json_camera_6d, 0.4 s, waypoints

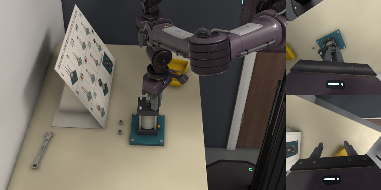R 29 -223 1898, -2 76 65, 92 -24 30, 70. L 44 32 1498, -2 76 65, -54 54 -64, 12. Base. Camera 1995, 2 -76 -65
{"right": {"position": [0.029, -0.223, 1.898], "rotation": [-0.384, -0.603, 0.699, 0.923, -0.236, 0.304], "gripper": 0.070}, "left": {"position": [0.044, 0.032, 1.498], "rotation": [0.840, 0.368, -0.400, -0.543, 0.539, -0.644], "gripper": 0.012}, "base": [0.000, 0.000, 0.000]}

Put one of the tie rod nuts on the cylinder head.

{"right": {"position": [0.029, -0.223, 1.897], "rotation": [-0.385, -0.604, 0.698, 0.923, -0.236, 0.304], "gripper": 0.070}, "left": {"position": [0.044, 0.036, 1.501], "rotation": [0.839, 0.368, -0.401, -0.543, 0.538, -0.644], "gripper": 0.000}, "base": [0.000, 0.000, 0.000]}
